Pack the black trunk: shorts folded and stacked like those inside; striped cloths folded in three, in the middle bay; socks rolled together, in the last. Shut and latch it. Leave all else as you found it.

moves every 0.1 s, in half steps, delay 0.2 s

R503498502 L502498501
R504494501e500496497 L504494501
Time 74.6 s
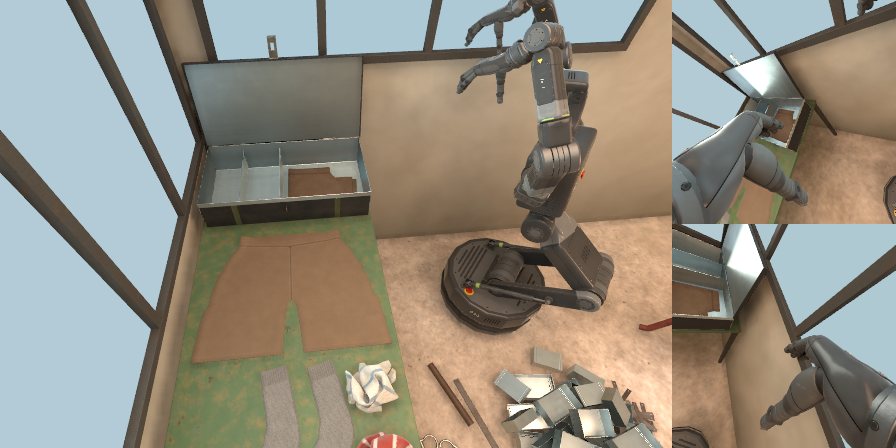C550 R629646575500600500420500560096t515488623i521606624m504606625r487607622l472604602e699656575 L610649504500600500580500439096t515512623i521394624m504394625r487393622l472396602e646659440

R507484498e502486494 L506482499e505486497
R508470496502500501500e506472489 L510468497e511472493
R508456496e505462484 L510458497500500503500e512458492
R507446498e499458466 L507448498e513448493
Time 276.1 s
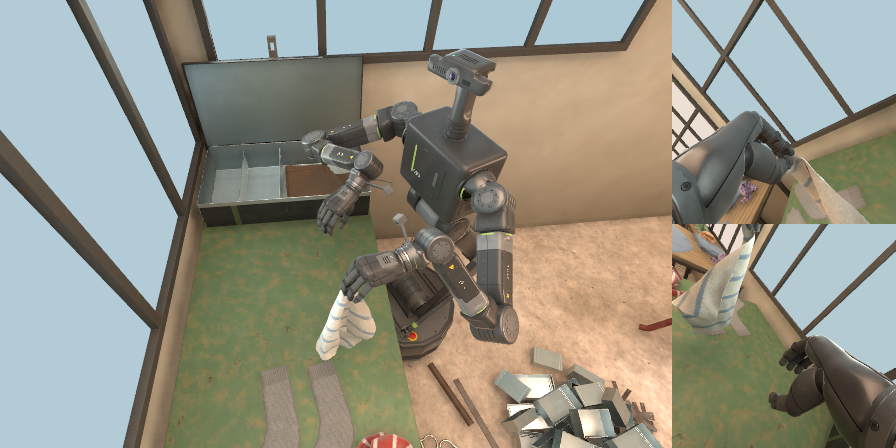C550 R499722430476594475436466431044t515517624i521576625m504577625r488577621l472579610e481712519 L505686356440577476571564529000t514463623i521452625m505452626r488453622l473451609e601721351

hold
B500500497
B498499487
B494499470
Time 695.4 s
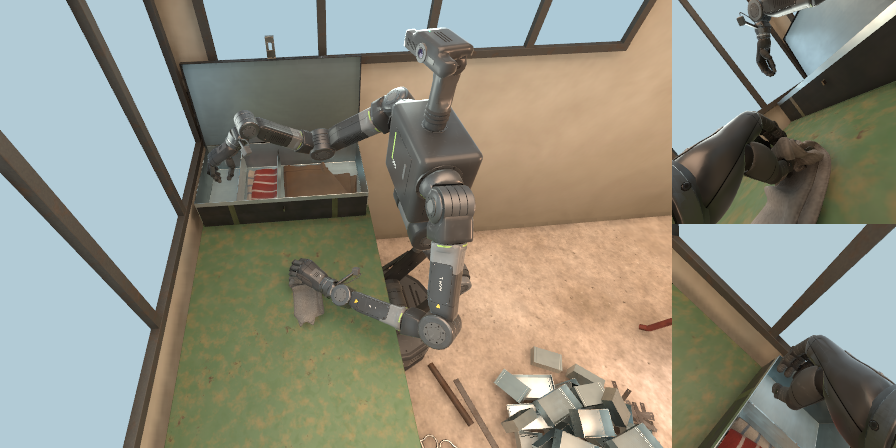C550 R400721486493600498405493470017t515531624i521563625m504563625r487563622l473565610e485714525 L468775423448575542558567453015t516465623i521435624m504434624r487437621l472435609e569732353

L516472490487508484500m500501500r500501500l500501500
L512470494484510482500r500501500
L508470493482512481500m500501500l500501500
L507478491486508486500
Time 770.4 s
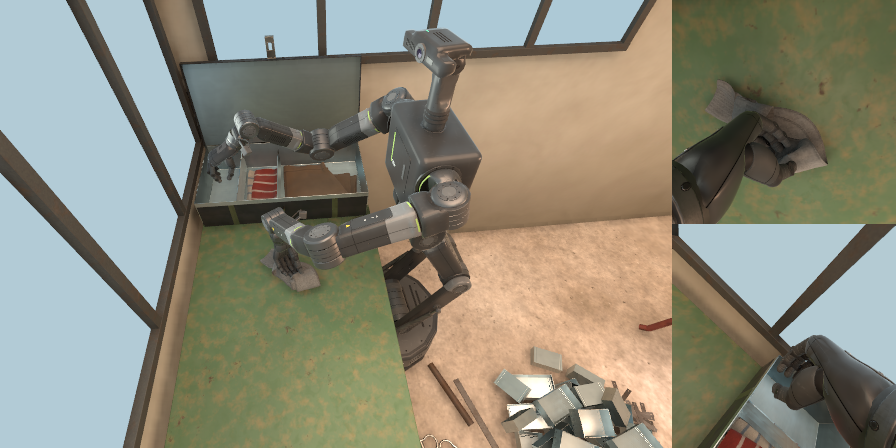C550 R400721486493600498405493470017t515531624i521563625m504563625r487563622l473565610e485714525 L466776425548560436536420452022t515471624i521435626m504435626r487434622l472433609e493690389

L501494498
L499492502
L496492505
L494490511
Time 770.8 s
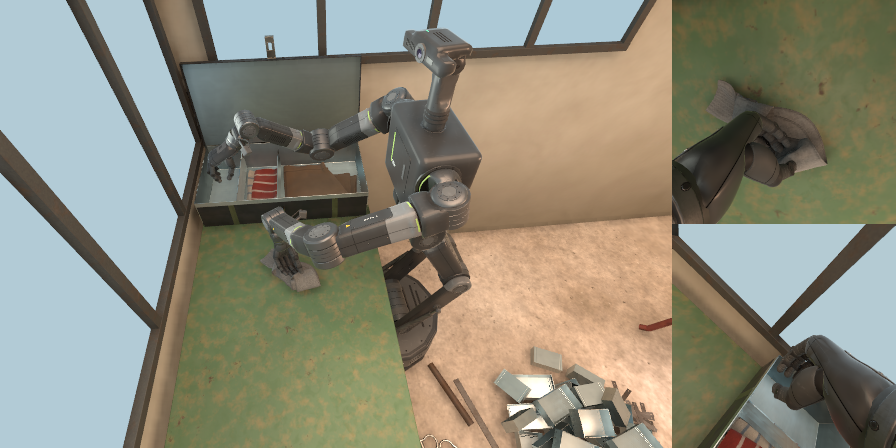C550 R400721486493600498405493470017t515531624i521563625m504563625r487563622l473565610e485714525 L466775425548560436536420452022t515471624i521435626m504435626r487434622l472433609e493690389

L492488514
L490482515503500502500
L490474515511500509500e497478488
L493474509513500510500
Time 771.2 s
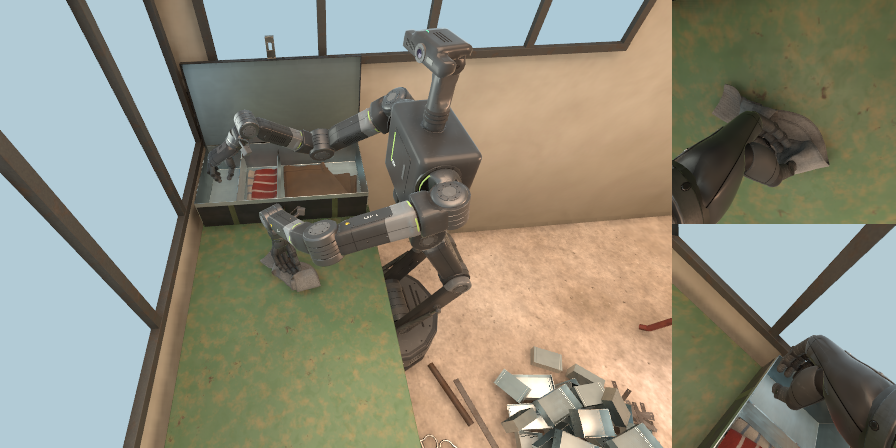C550 R400721486493600498405493470017t515531624i521563625m504563625r487563622l473565610e485714525 L464773427548561436536420451022t515471624i521435626m504435626r487434622l472433609e492689391

L499484502508500506500
hold
hold
hold
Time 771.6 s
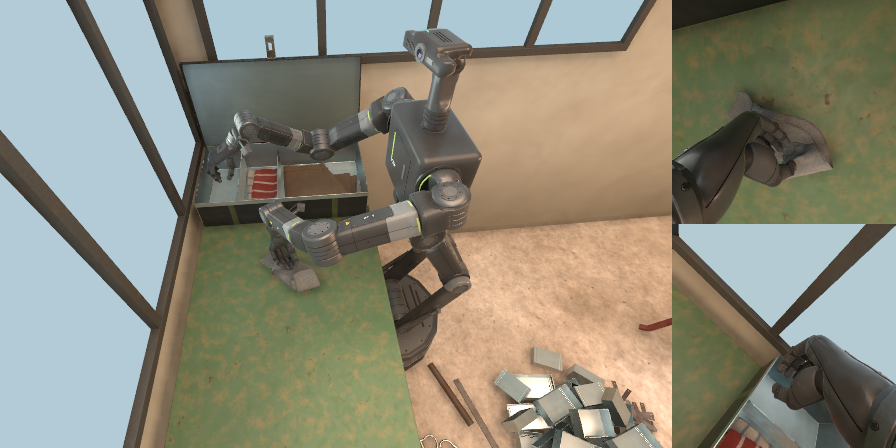C550 R400721486493600498405493470017t515531624i521563625m504563625r487563622l473565610e485714525 L462770429544567440540426447022t515471624i521435626m504435626r487434622l472433609e492686389

hold
L504488498511500509500t500502500i500498500m500498500r500498500l500498500
L506478492522502515500t500508500i500492500m500492500r500492500l500492500
L507470488528502520500t500513500i500487500m500487500r501489500l501488500
L511474486528502520500t500513500i500487500m500488500r500489500l501490500
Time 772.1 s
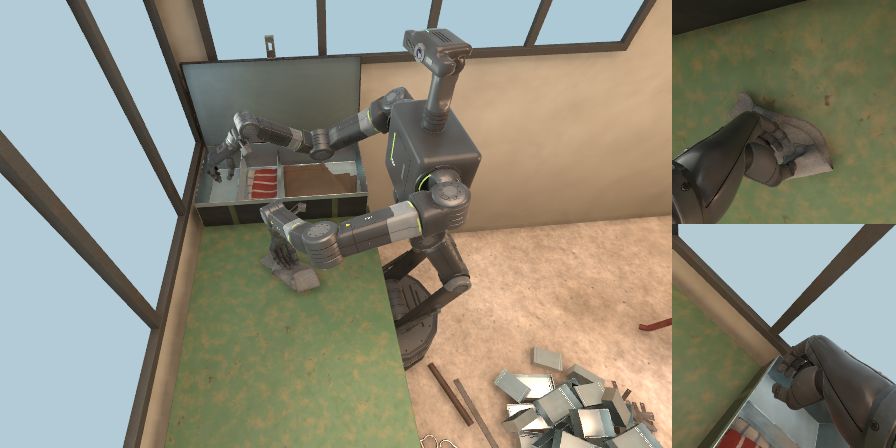C550 R400721486493600498405493470017t515531624i521563625m504563625r487563622l473565610e485714525 L462769429542571443542430443024t515472624i521434626m504433626r487433622l472431609e492685386

L511478486528500520500r500492500l500493500
L512482484528500520500l500496500
L514486483528500520500
L516488480528502520500l500499500e546496426
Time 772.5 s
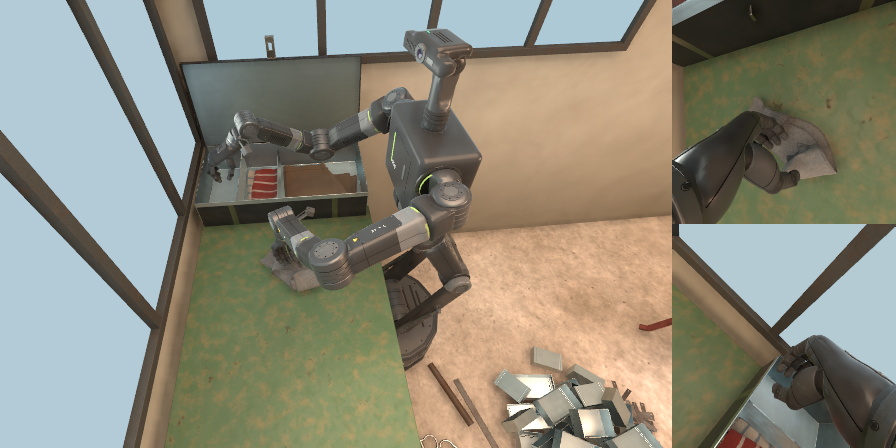C550 R400721486493600498405493470017t515531624i521563625m504563625r487563622l473565610e485714525 L463765427530586458550449431051t515486624i521420626m504420626r487420622l473419609e497682370

L518490474526502518500
L521490471528500520500
L522492469529500518500
L525492466529500518500
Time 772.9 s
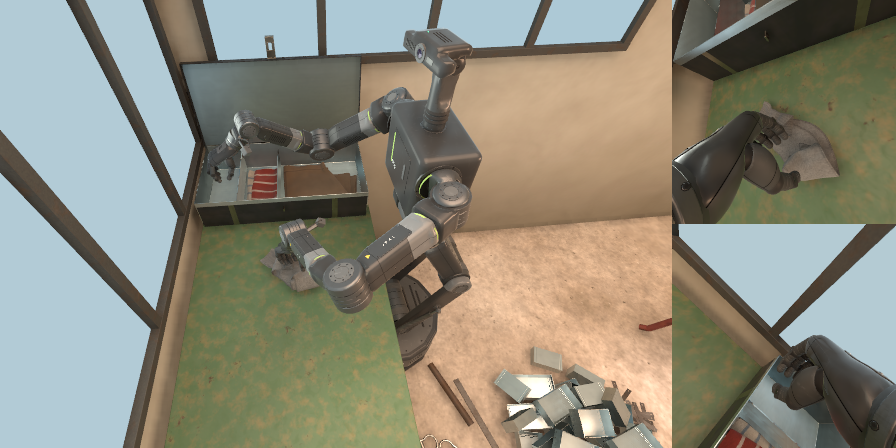C550 R400721486493600498405493470017t515531624i521563625m504563625r487563622l473565610e485714525 L466763423517595476555470422053t515487624i521419626m504420626r487419622l473417609e506681355

L527494463526502518500
L526496464525502517500
L516498477517500511500
hold
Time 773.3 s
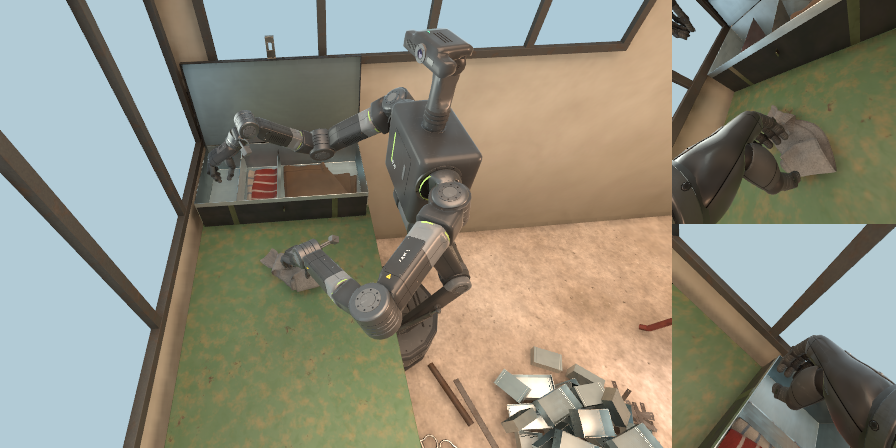C550 R400721486493600498405493470017t515531624i521563625m504563625r487563622l473565610e485714525 L470762417503600495557494418053t515487624i521419626m504420626r487419622l473417609e521683341

hold
L500498503
hold
hold
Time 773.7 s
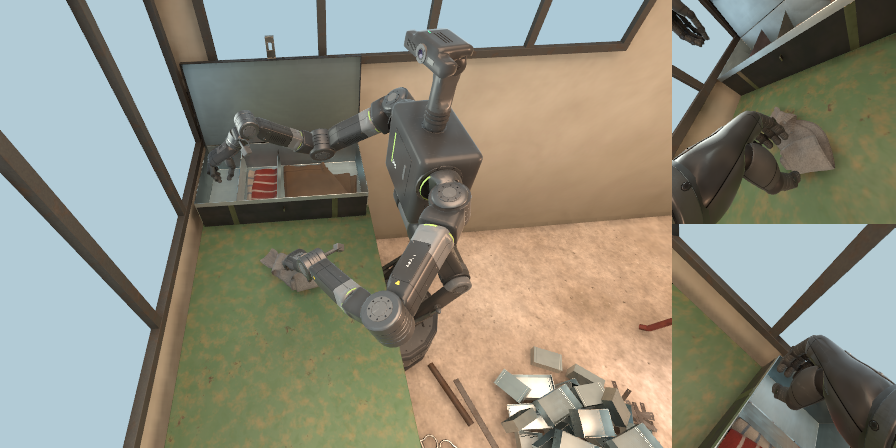C550 R400721486493600498405493470017t515531624i521563625m504563625r487563622l473565610e485714525 L471762415500600500557500418053t515487624i521419626m504420626r487419622l473417609e527684337

hold
L503498502
hold
hold
hold
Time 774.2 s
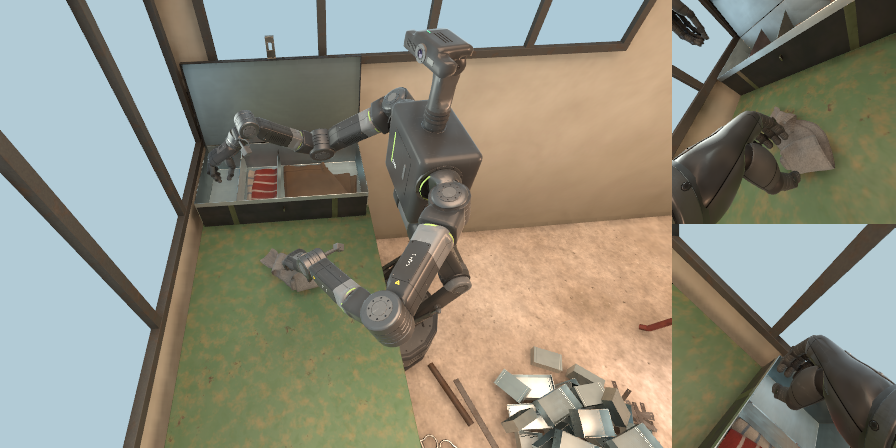C550 R400720486493600498405493470017t515531624i521563625m504563625r487563622l473565610e485714525 L471762415500600500557500418053t515487624i521419626m504420626r487419622l473417609e527684337

L505506497503502502500t500497500i500503500m500503500r500503500l500503500
L507514491506506505500t500495500i500505500m500505500r500505500l500505500
L511526486511508506500t500495500i500505500
L511532483514510508500t500491499i500504499m500503499
